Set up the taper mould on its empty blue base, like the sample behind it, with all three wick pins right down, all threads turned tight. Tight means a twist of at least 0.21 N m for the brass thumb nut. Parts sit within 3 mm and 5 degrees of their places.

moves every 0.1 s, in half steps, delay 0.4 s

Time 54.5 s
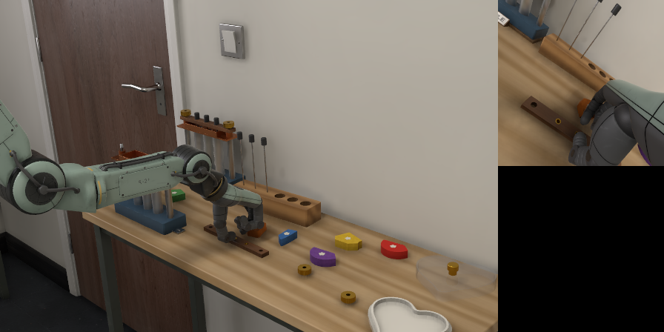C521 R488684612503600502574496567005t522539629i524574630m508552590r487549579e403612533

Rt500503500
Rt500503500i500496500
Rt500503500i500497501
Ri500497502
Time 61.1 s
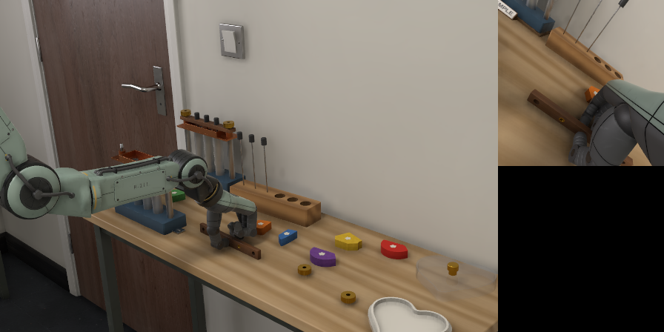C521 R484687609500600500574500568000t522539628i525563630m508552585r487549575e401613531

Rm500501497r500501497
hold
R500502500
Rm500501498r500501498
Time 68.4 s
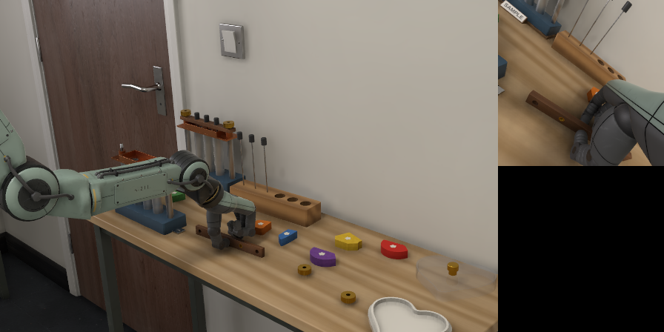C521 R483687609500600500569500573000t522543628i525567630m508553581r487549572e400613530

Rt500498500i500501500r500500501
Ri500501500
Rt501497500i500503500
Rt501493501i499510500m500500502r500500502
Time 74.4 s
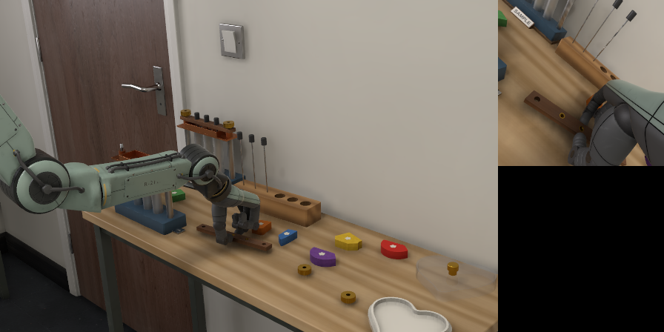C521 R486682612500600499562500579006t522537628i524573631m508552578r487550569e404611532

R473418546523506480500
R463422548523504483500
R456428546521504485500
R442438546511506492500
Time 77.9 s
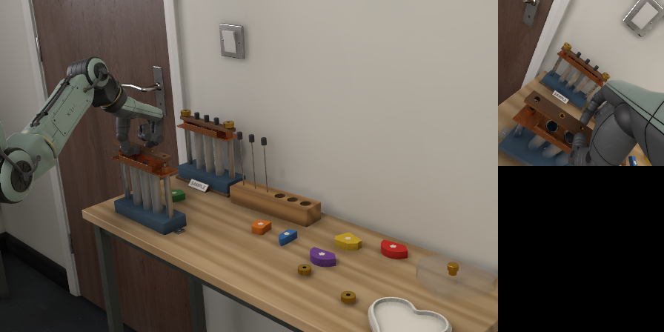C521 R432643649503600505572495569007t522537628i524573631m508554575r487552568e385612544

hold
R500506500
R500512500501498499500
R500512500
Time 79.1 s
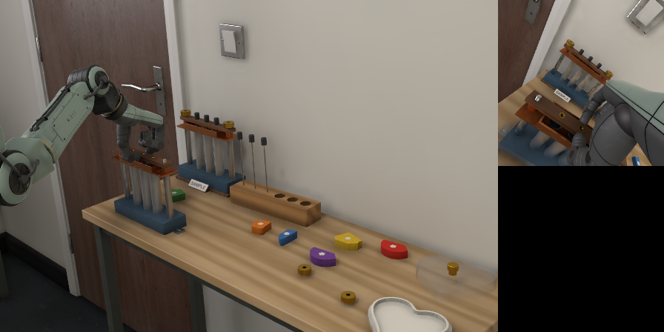C521 R432646649503600505572494570009t523536629i525574631m508554575r487552568e385613543

Rt499492501m500498508r500499506
Rt499493501i499504500m500498509r500499506
R500498500t499496501m500499508r500499507
R500486500t499499500i499500500m499500507r500498507
R500472500t500501500i500499500
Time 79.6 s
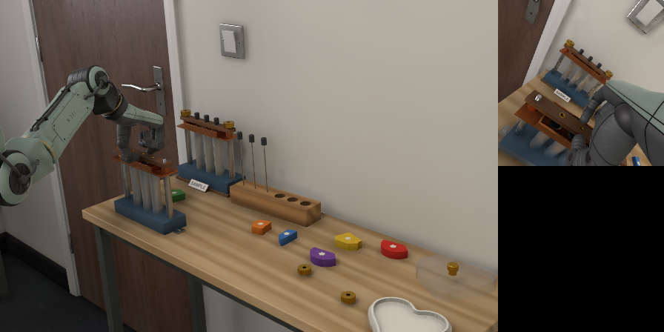C521 R432646649503600505572494570017t523531628i524580630m508553578r487551569e385613543

R500466500t500506499i500496499m500501500r500499501
R501468501t501509497i501492497m500500496r500500496
R500482500t500502500i500501501m500500501r500500501
R500494500t500500501r500500502
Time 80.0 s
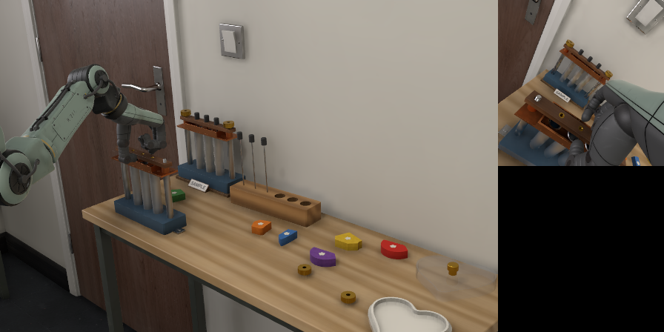C521 R432644649503600505572494570022t522526629i523582630m508552588r487549578e385612543

Ri499505502m500500503
hold
hold
Rt500497505i500505507m500500505
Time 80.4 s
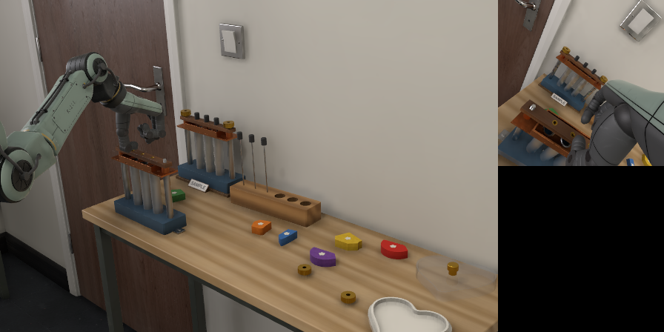C521 R432639649503600505572494570015t523531628i523580630m508552589r487549579e385612545

Rt500486515i501518517m499503523
Rt500473519i504533519m498528549
Rt500463513i504532511m500564553
Rt499474506i506523502m501562536
Rt498484500i505510499m502542511
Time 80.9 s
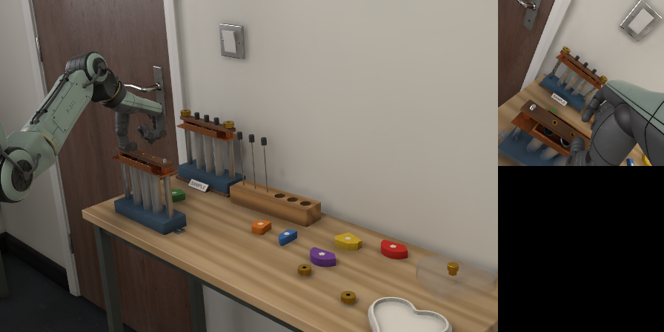C521 R432639649503600505572494570020t522529632i523585635m508552592r487549580e385612545

Rt498495499i504505499m501520500
Rt498496499m501511500
Rm500507500
hold
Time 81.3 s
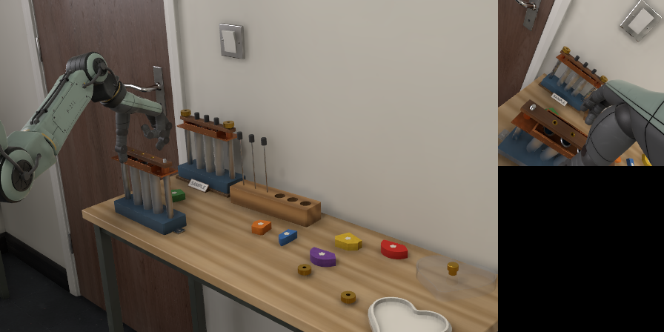C521 R432639649503600505572494570105t522492649i528622650m507612651r487549580e385612545

R503500497500500497500t500506501i500498501m500499500
R514500486504502493500t500510501i500495501m500495500
R527500471510504490500t500512501i500492501m500491500
R546502450516504485500t499511500i500491500m500489500
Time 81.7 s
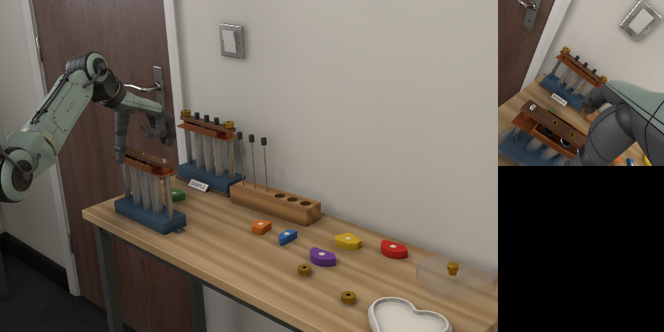C521 R432639649503600505572494570115t520487648i531625649m508626650r487549580e385612545

R560504433519504479500t499510500i500490500m500489500
R570506423520506478500t500511500i500490500m500489500
R574510421520508478500t500511500i500490500m500489500
R577516424516508482500t500512500i500490500m500489500
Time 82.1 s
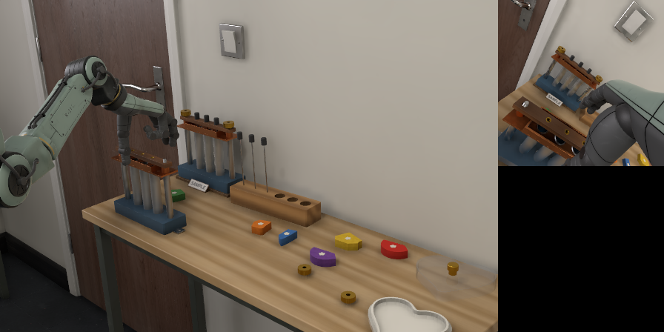C521 R437639645510599510572486568101t520498649i531618651m508619650r487549580e384615536

R577518427511508486500t500511500i500490500m500489500
R577518427509508489500t500509500i500490500m500489500
R577520427507506490500t500508500i500490500m500489500
R578520429503508494500t500507500i500489500m500489500
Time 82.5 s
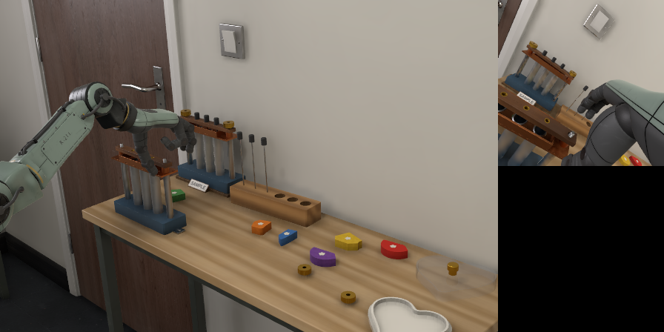C521 R454641628526594524571465561074t520512649i531605650m508605650r487549580e379619519

R580518430500508497500t500501500i500494500m500494500
R580518430499508499500t500502500i500495500m500496500
R578518429499508499500t500502499i500497499m500498499
R580516427499508499500t500508499i500495499m500496499r500500497
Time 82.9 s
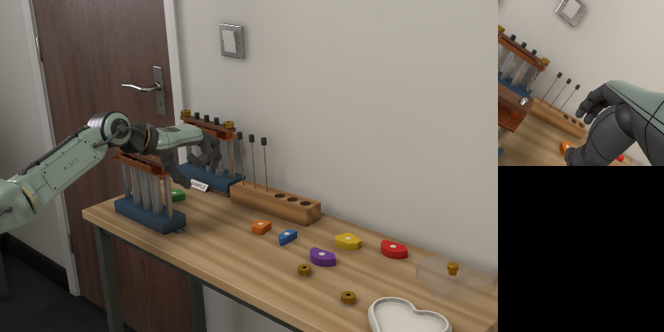C521 R471645612534590528571456555050t519523649i531593650m508591650r487549580e377620512

R580516427499508499500t500501500i500499500m501500500r500499500
R578518429499508499500m500501500
R578518431500508500500r500500502
R576516431497508506500
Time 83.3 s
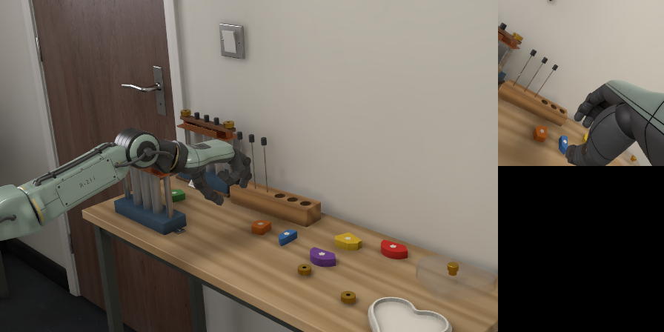C521 R489649596536590526574456551040t519526648i531586650m508586650r487549580e380619512

R576514431491508511500
R576516429487508518500
R577516427484508524500
R578516426484508527500
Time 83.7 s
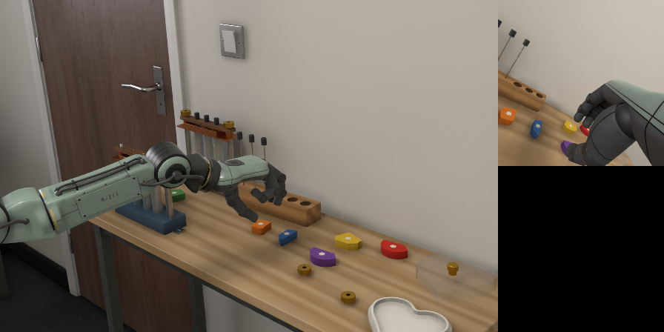C521 R507653580536590524577456547039t519527649i531585650m508586650r487548580e388618514

R578516426484508527500
R574516430484506527500
R568516436486506525500
R553526451489506517500
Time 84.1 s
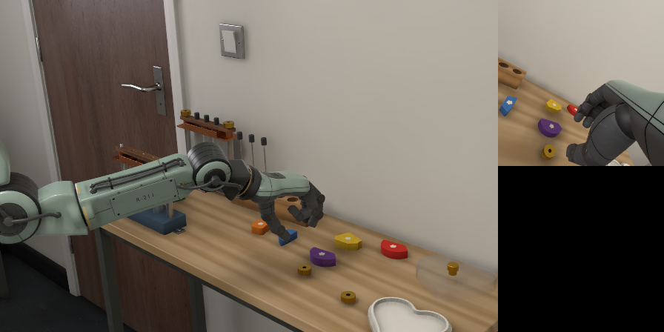C521 R524657564523596514585473546040t519526649i531585650m508586650r487548580e407613516

R536536465493504510500
R517540483496502504500
R506534494
R499520501
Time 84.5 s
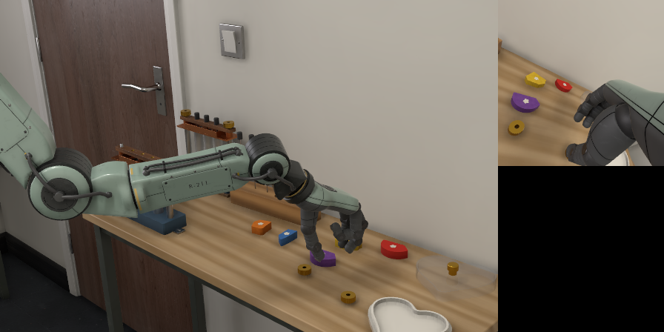C521 R539661548503600503590496543040t519526649i531585650m508586650r487548580e428602516

R499504501
hold
R500500500
R500502500
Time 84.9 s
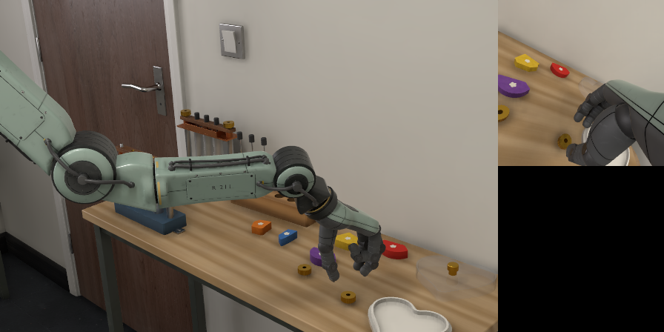C521 R542669544500600500591500542040t519526649i531585650m508586650r487548580e433599515

R501516501
R503532500
R501540499
R500542500
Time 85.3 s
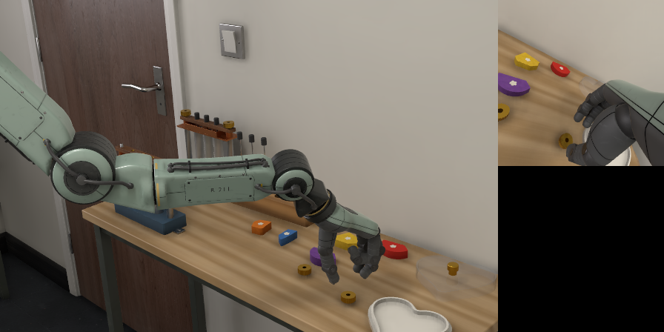C521 R542670544500600500591500542040t519526649i531585650m508586650r487548580e432600515

R500534500
R500522500
R500510500
R497504500
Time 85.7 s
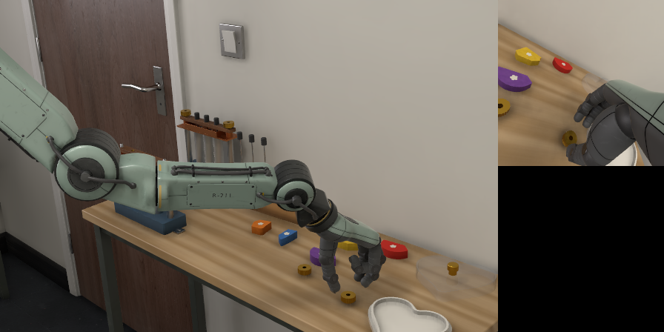C521 R543677544500600500591500542040t519526649i531585650m508586650r487548580e435598516

hold
Rt500502500i500497500m500499500
Rt500506500i500494500m500496500
hold
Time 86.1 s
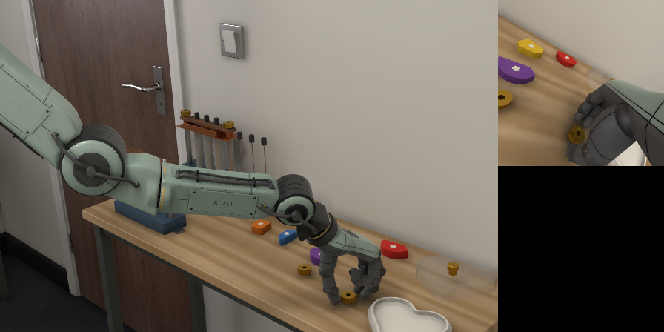C521 R543681544500600500591500542040t519526649i531585650m508586650r487548580e436597516

Rt500505500i500494500m500496500
Rt500504500i500494500m500496500
Rt500504500i500494500m500496500
Rt500504500i500494500m500496500
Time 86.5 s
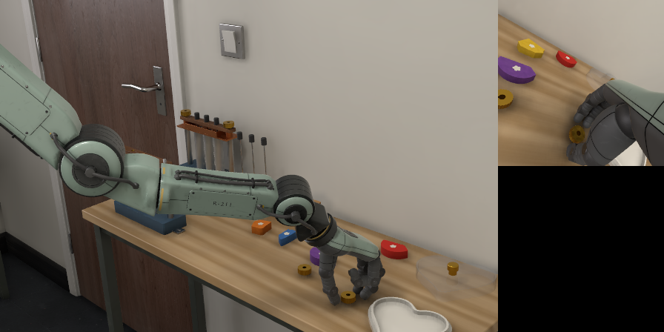C521 R542681544500600500591500542033t519530649i531581650m508584650r487548580e436597516

Rt500499500i500499500m500496501
Rm500496500
Ri500500499m500495500
Rm500494500
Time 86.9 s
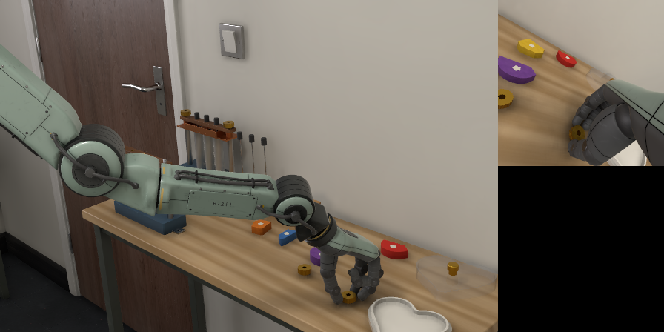C521 R542681544500600500591500542024t519534649i531575651m508579650r487548580e436597516

Rt500502500i500498500m501500500
Rt501510498i499495499m500498498r500500498
Rt501514497i499493499m500497498r500500496
Ri499494498m500495498
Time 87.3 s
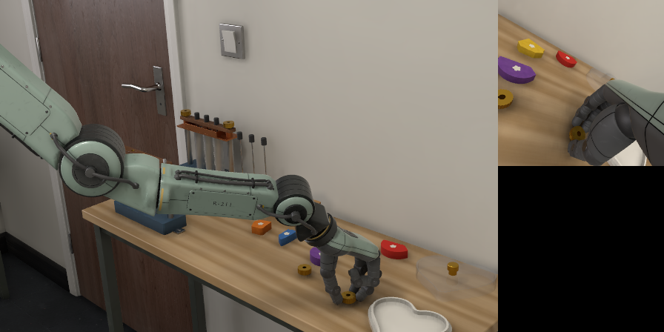C521 R542681544500600500591500542023t519532649i531575650m508574650r487548580e436597516

Rt501513497i499493498m500494498r500500496
Rr500500497
Rr500500497
Rr500500497
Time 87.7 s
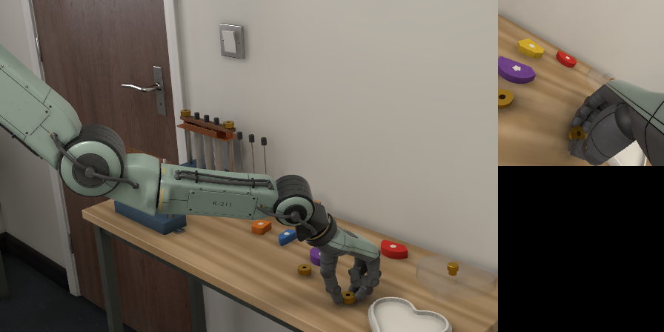C521 R542681544500600500591500542019t519535649i531573650m508574650r487549577e436597516

R500496500
R500480500t502513497r500501497
R499462504
R487446513500498500500r500501497
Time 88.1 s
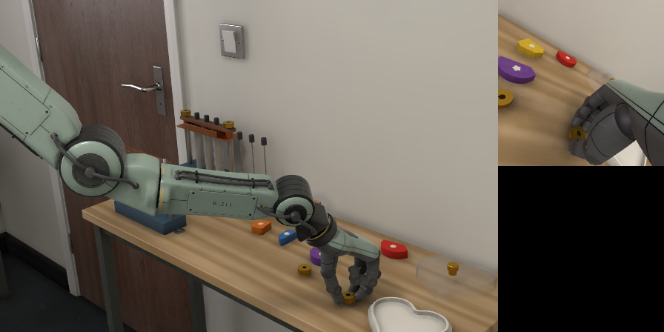C521 R542681544500600500591500542019t519535649i531573650m508574650r487549574e436597516

R473440521503494497500t502514496i499492497
R459450532507486490500t503516495m499493497r500501498
R447464543510478485500t503518495i498491497m499492497
R434472553514472483500i498490497r499502499
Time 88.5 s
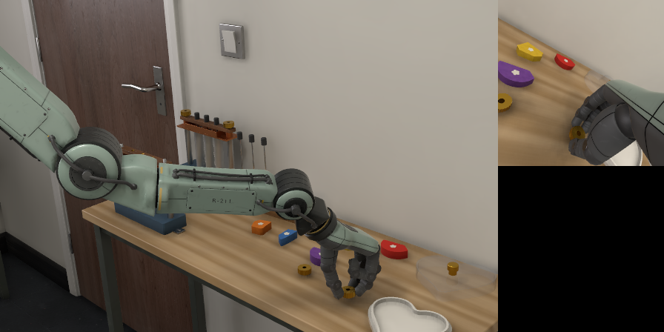C521 R542675545500600500591500542019t519535649i531573650m508574650r487549570e432600516

R427472560516470482500
R422470563516472482500
R422470566514472483500
R422470569511470486500
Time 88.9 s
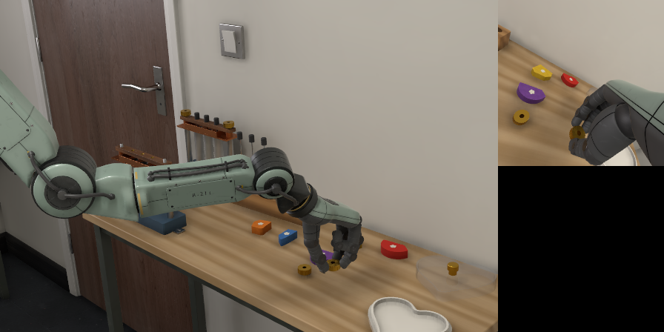C521 R532665553509599506584489553018t519536648i531573650m508573650r487551568e417609515

R422468569510470490500
R423468570507468496500
R426468570504468499500
R426466570503468500500
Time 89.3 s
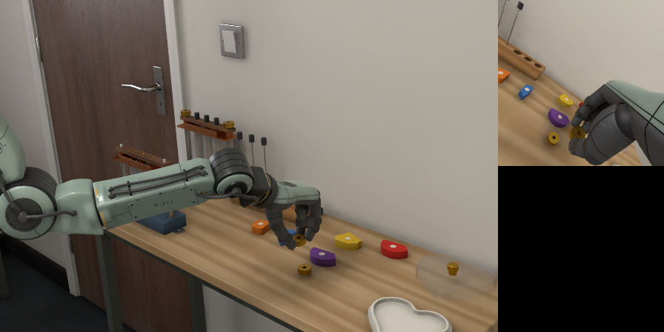C521 R516658568520596519568472568018t519536648i531573650m508573650r486552568e402615514

R424466571504468501500
R426466573504468501500
R427466571501470501500
R427466571496470501500
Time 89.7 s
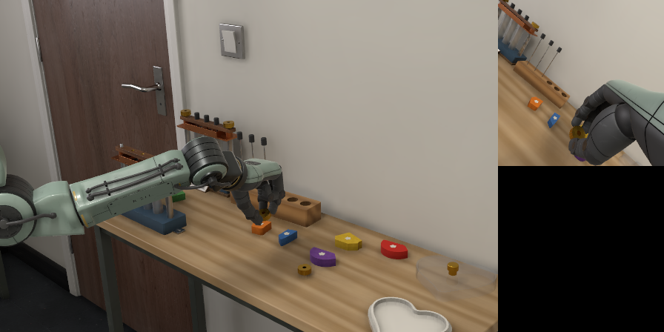C521 R499650583518594527550467580018t519536648i531573650m508573650r486552568e396617515

R427466574490470501500
R429464576486470503500
R429464576480470503500
R429464576477470503500
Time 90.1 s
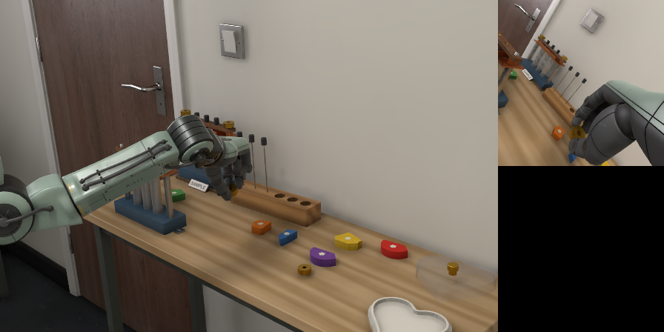C521 R482643599511594531530467589018t519536648i531573650m508573650r486552568e395617518

R430464577477470503500t503516496i498491497m500493497
R433466574477472503500t503518495i498490497
R437472567480474503500
R449488553484478504500
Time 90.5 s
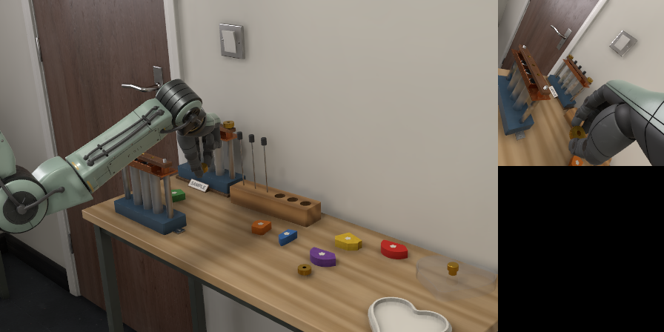C521 R465635615505598520509480597018t519536648i531573650m508573650r486552568e400614528

R461508538489484503500
R479524521494492500500
R493530507t502515496i498491497m500494497
R500520500501500501500t502513496i498492497
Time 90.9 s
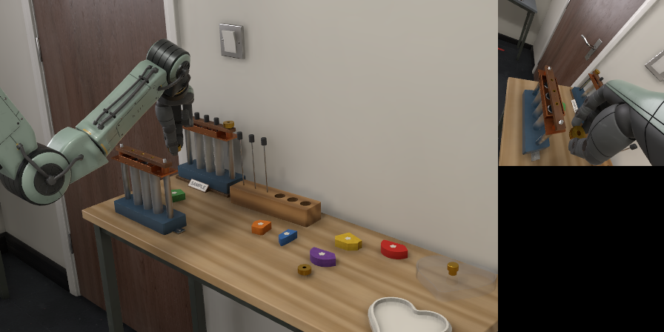C521 R451629630501600504488496599018t520536649i531573650m508573650r486552568e405608543

Rt502512497m500495498
hold
Ri499493498
R500500500
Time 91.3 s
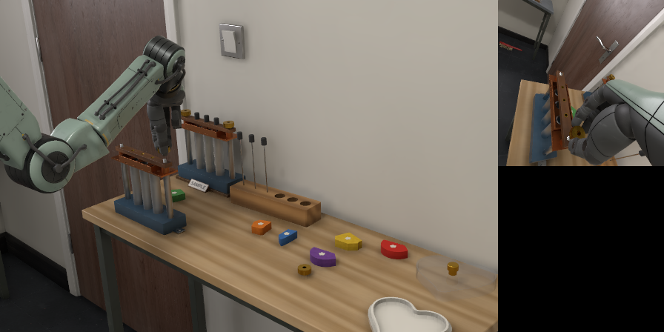C521 R447634634500600499483501599018t519536649i531573650m508573649r486552568e404607544

R497506500
R496512499
R497512500
R500510500500504500500
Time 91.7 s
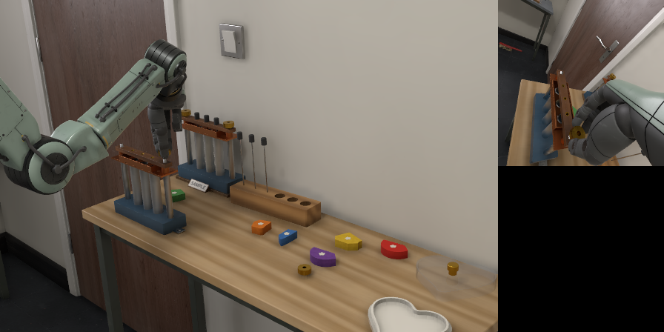C521 R447634634500600500483500599019t519535649i531573650m508573649r486552568e404607544

R500506500500530500500
R499502499500558500500t501512497
R499502499501570499500t502515496i499492497
R499502499501572499500t502516495i499491497m500493497
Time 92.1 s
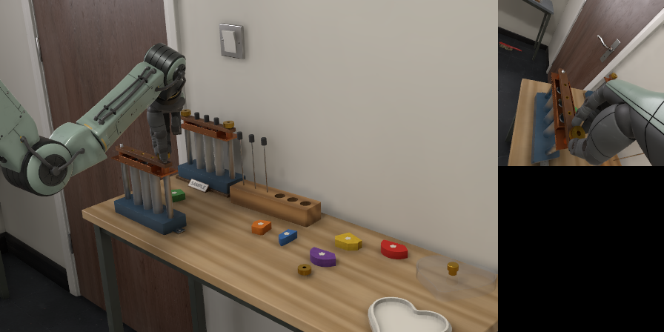C521 R446637634500600500484500599019t520535649i531573650m508573649r486552568e403608543

R499502499500572500500t503518495i498490497m499492497
R500500500500568500500
R500500500499542499500t504517495
R499500499499516499500
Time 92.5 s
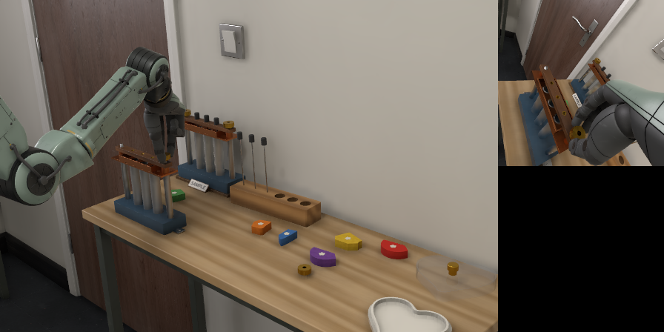C521 R446637634500600501526500596018t518536648i531573650m508574650r486552568e395612539

Rt503515496i499491497m500493497
Rt503511497i499492498m500495498
Rt502510498i499494498
R499504499t501504499i499498499m500498499
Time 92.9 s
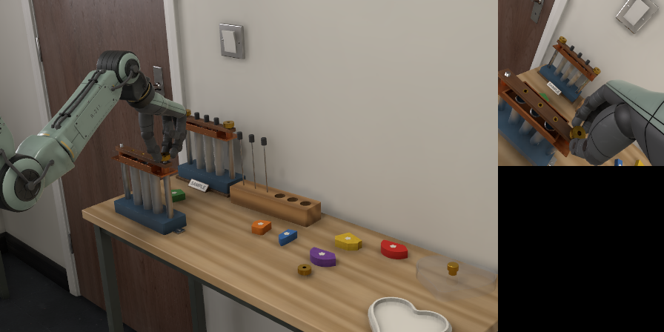C521 R446637634500600500561500579018t519536648i531573650m507574650r486552568e391613539

R497508497t499500500i499500500m499500500
Rt500499500i500501500m500501500
R500506503
R501504527t500498500i500500499m500501500
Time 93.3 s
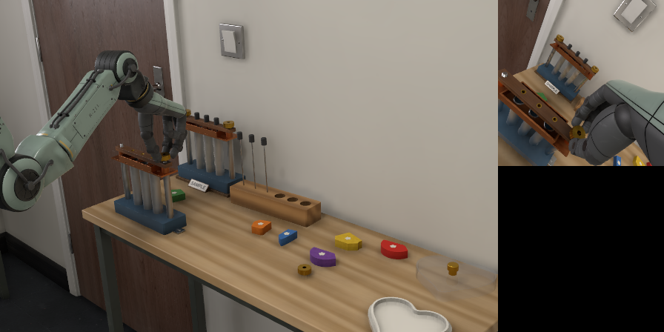C521 R446637634500600501562499578019t519535648i531573650m507574650r486552568e391613539

R501500552t500497500i500502500m500502500
R519498557t501497499i500508500m500507500r500499503
R543498547t501498499i500511500m501509500r501497507
R554498517r501497508
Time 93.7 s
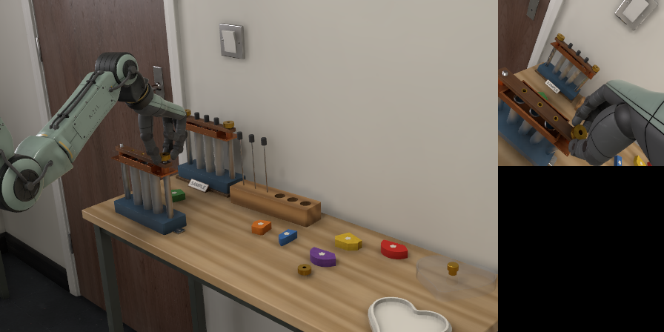C521 R446638636500600500562500578025t518530649i531574650m507575650r486552568e391613540

R548498481t496500499i500504500r500498508
R525498451t492500499
R492500438t491495500m500501500r500500503
R459504453t493488501r500500502
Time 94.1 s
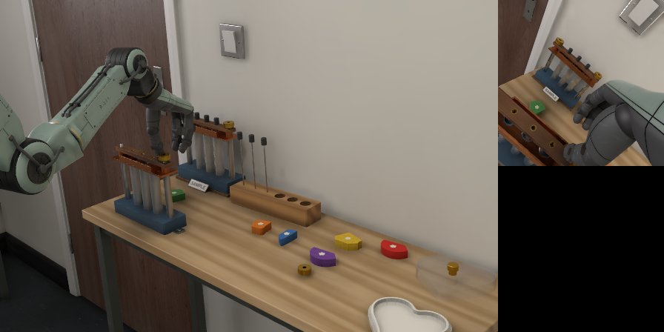C521 R452638645500600500562500578041t526524649i531585650m508584650r487549574e396608548

R444504483t498486502
R456500521t501492501
R481500547t503500501
R515500550t504504501
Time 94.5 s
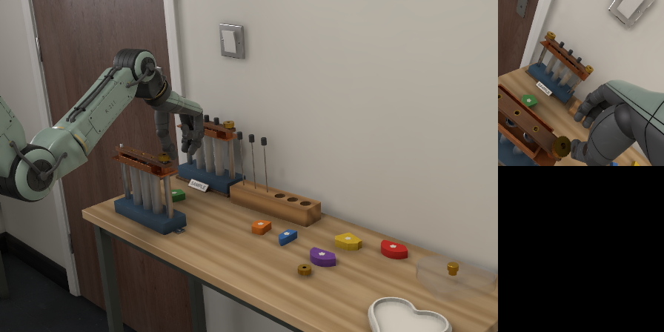C521 R453638635500600500562500578038t515528647i531585650m508586650r486548579e394612541

R541500539t503506500
R551498509t500510500
R547498479t496509499
R525500454t491506499
